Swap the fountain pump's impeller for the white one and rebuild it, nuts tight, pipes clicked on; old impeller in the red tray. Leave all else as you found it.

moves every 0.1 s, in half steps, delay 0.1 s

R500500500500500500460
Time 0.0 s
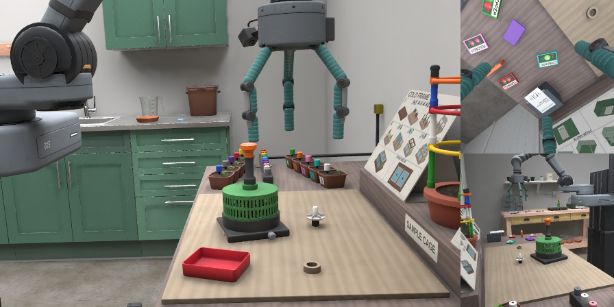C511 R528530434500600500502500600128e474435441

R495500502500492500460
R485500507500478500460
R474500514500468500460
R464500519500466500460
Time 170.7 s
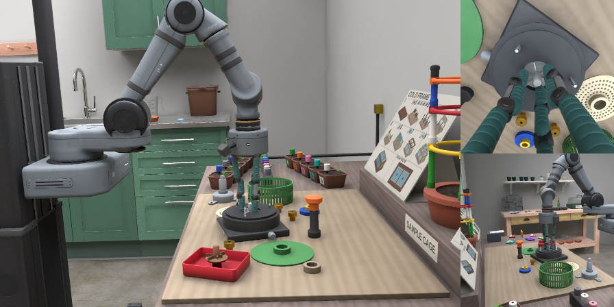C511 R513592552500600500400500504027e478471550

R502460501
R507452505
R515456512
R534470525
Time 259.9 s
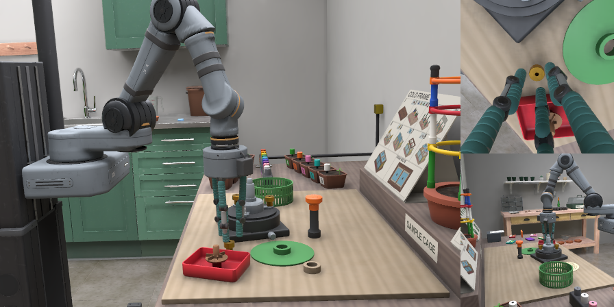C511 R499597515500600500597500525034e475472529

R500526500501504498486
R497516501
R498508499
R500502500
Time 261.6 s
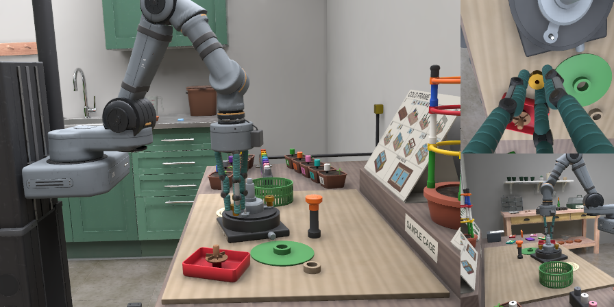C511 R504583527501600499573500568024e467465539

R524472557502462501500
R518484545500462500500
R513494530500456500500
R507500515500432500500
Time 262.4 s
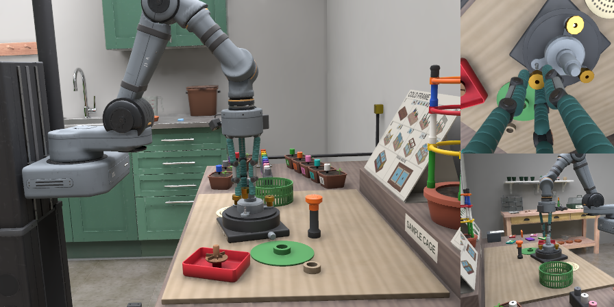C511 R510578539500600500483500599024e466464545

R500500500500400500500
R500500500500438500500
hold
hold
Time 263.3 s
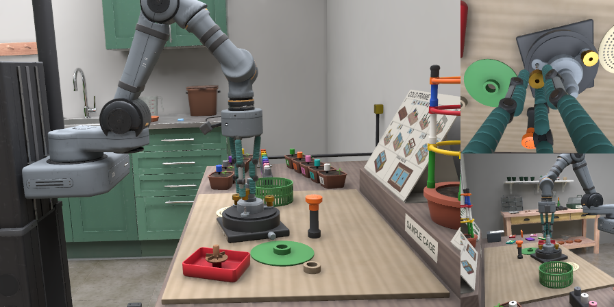C511 R510578539501600500432500573024e466465543

R500524500
R500524500
R500514500500498500500
hold
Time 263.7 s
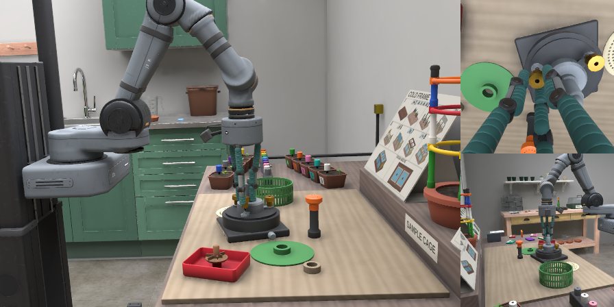C511 R509583539500600500432500573024e469466542

R500500500500500500500
hold
R500502500
R500512500
R500522500
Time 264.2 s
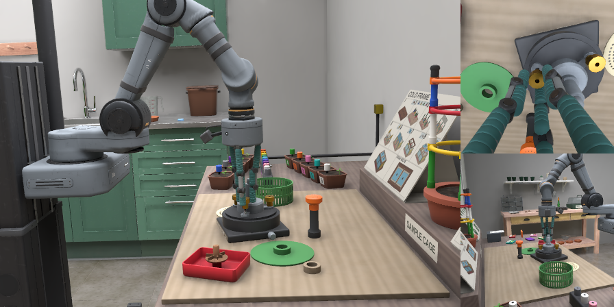C511 R509584539500600500432500573024e470466542

R500518500
hold
hold
R500502500500500500510
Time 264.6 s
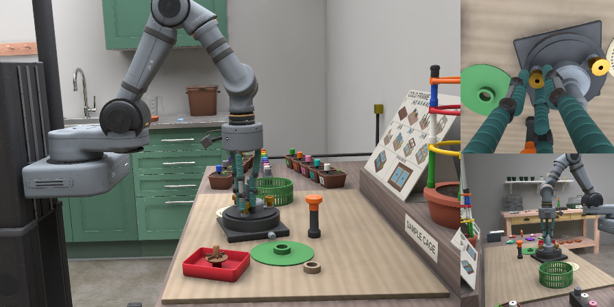C511 R509586539500600500432500573024e472467542

R500502500500500500506
R500502500
hold
R500498500
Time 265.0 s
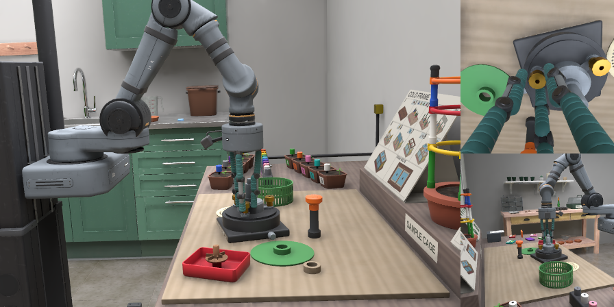C511 R509587539500600500432500573030e472468542

R500490500
R500484500500496500500
R500488500500470500500
R500496500500444500500
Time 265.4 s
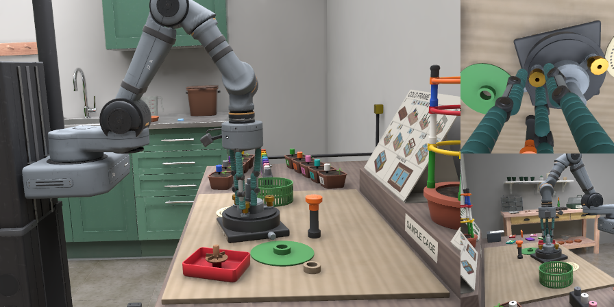C511 R509585539500600500431500572030e471467542

R500502500500432500500
R500502500500436500490
R500502500500462500500
R500502500500486500500
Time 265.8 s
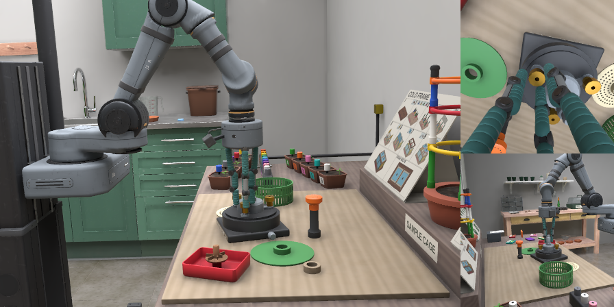C511 R509585539500600500406500535029e470467541

R500502500
hold
R500502500500500500495
hold
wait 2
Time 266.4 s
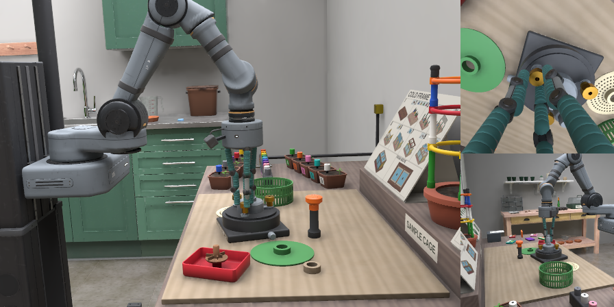C511 R509585539500600500404500529024e470467541

R500502500500546500500
R500502500500590500500
R500502500500608500500
R500502500500608500500
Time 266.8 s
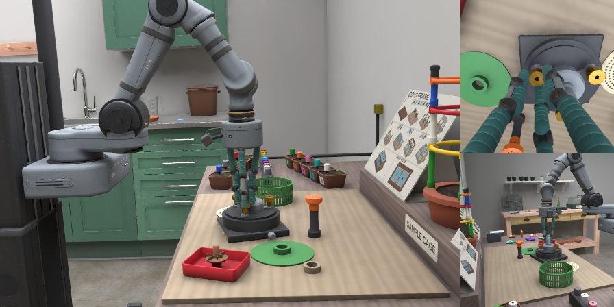C511 R509585539500600500425500566024e470467542

R500502500500608500500
R500502500500608500500
R500502500500608500500
R500502500500608500500
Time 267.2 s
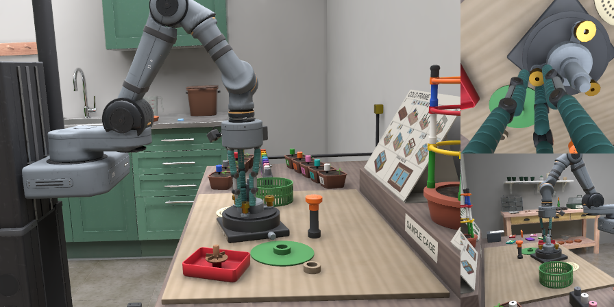C511 R509585539500600500495500600024e471467544

R500502500500608500500
R500502500500608500500
R500502500500608500500
R500502500500608500500
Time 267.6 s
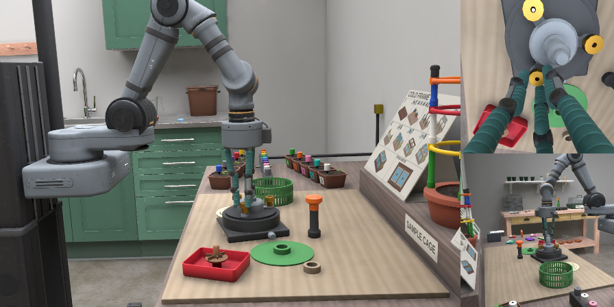C511 R509585539500600500569500572024e471466547

R500502500500606500500
R500502500500606500500
R500502500500606500500
R500502500500608500500
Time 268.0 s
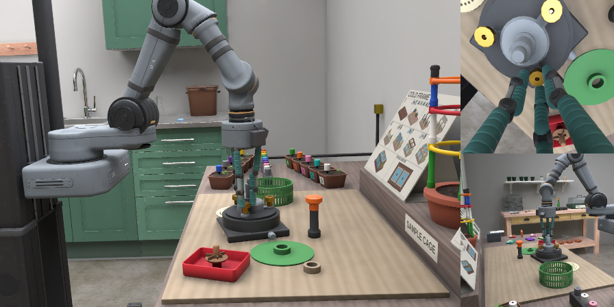C511 R509585539500600500600500501024e472467549

R500502500500608500500
R500502500500606500500
R500502500500606500500
R500502500500608500500
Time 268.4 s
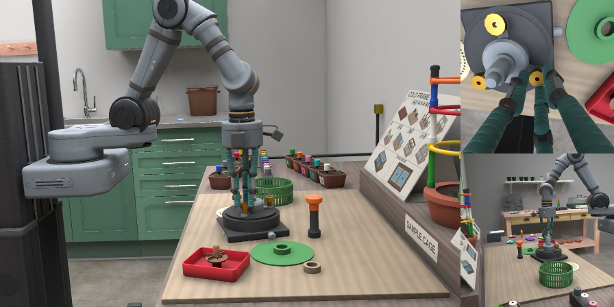C511 R509585539500600500570500429024e472467552

R500502500500608500500
R500502500500598500510
R500502500500562500506
hold
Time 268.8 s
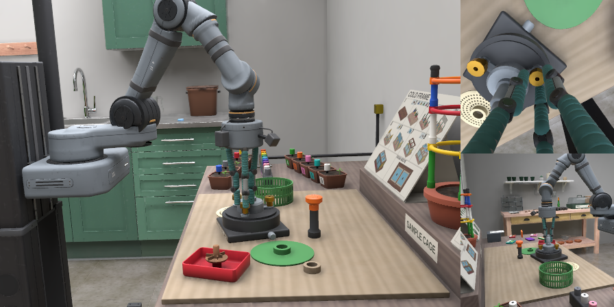C511 R509585540500600500503500400027e472468554

hold
R501500498500492500500
R500500500500454500500
R500500500500414500500
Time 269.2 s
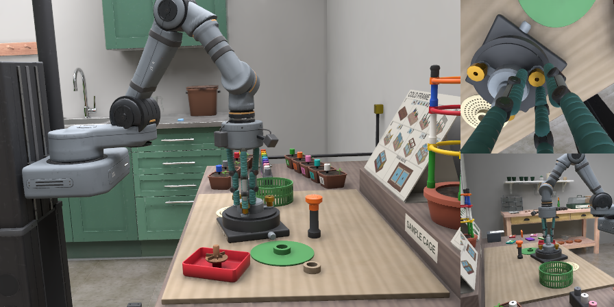C511 R509585539500600500506500400030e472468554

R500498500500394500500
R500498500500392500500
R500500500500392500500
R500500500502392501500
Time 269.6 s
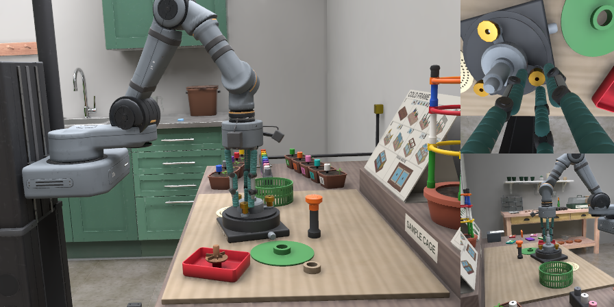C511 R509585539500600499574500433030e472467553

R500500500502392501500
R500500500500392500500
R500500500501392498500e497496480
R500500500501390498500
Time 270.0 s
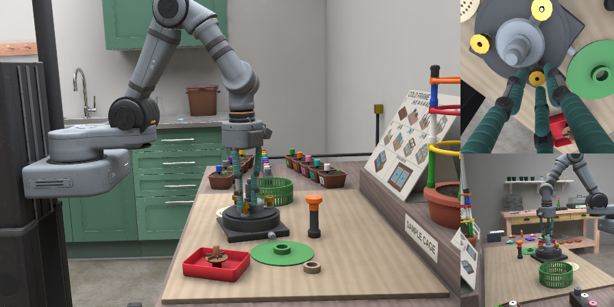C511 R509585539500600499600500508030e472467551

R499500497502390501500
R500500500502392501500
R501500503500392500500
R500500500500392500500
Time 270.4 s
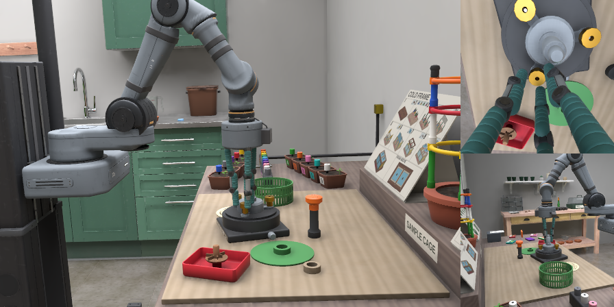C511 R509585539500600500561500579030e471466547

R500500500500392500500
R500500500500390500500
R500500500500392500500
R500500500500392500500
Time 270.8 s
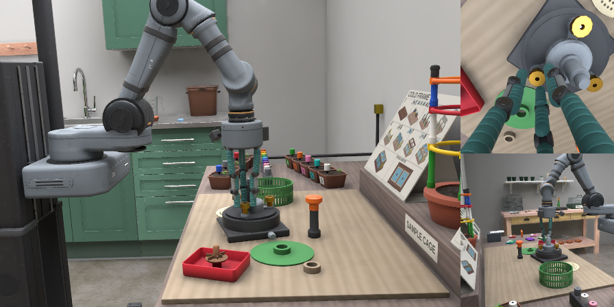C511 R509585539501600500484501599030e471466544

R500500500500392500500
R500500500500390500500
R500498500500392500500
R500498500500392500500
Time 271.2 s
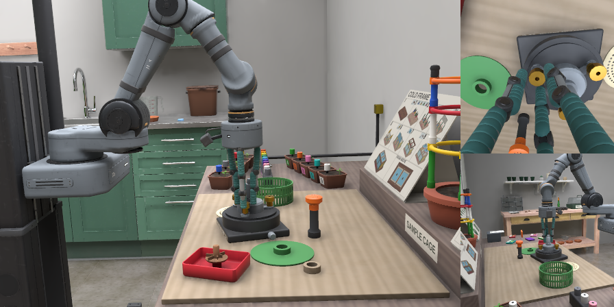C511 R509585539501600500417501555030e470467542

R500500500500392500500
R500500500500392500500
R500500500499390502500
R500500500499392502500
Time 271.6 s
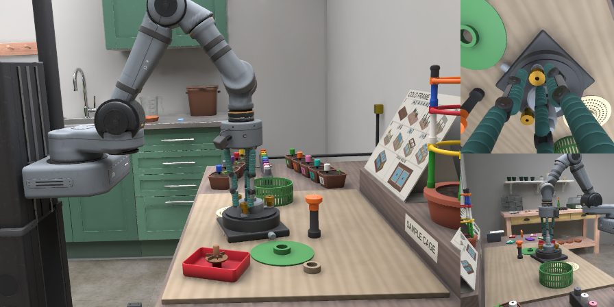C511 R509585539501600500403501477030e469467540

R500500500500392500500
R500500500501396498500
R500500500500422500500
R500500500500452500490
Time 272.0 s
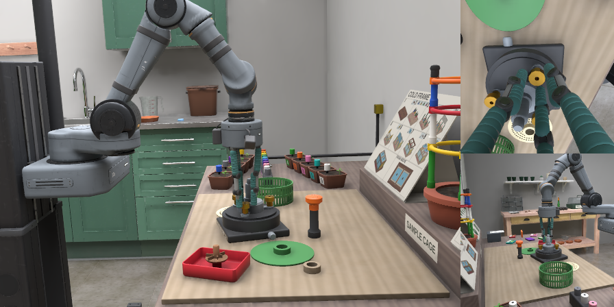C511 R509585539500600500447500415030e469468538

R502502501500476500500
R500502500
hold
hold
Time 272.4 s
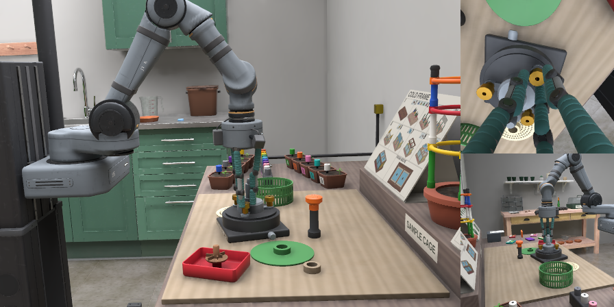C511 R509585539500600500461500408024e469468538

R500500500500502500495
hold
hold
R500500500500546500500
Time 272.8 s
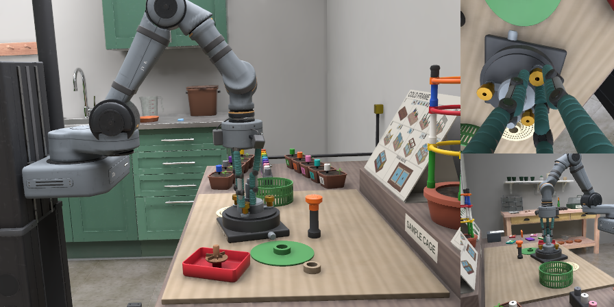C511 R509585539500600500460500408024e469468538

R500502500500592500500
R500502500502608501500
R500500500502608501500
R500500500500610500500
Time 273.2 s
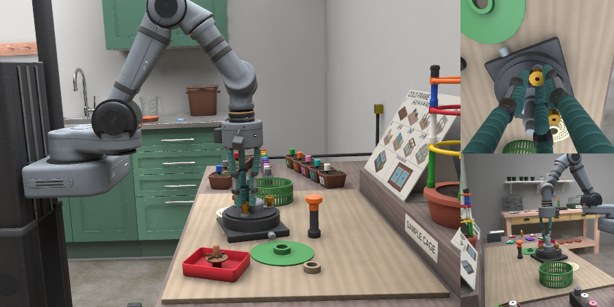C511 R509585539500600500413500451024e469468539

R500500500500610500500
R500500500500610500500
R500500500500610500500
R500500500500610500500
